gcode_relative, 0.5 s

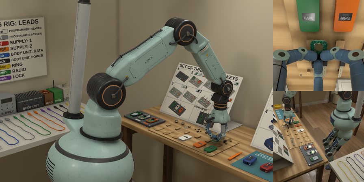R 531 26 26, 1 0 -100, 20 98 0, 8, tips 0 -12 133, 11 6 133, -11 6 133. Base. Camera -509 -1327 770, 40 87 -30, 91 -41 2

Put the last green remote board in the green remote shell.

G91 G1 X-45.8 Y112.7 Z13.6 A0.0 B0.0 C0.0 S0.0
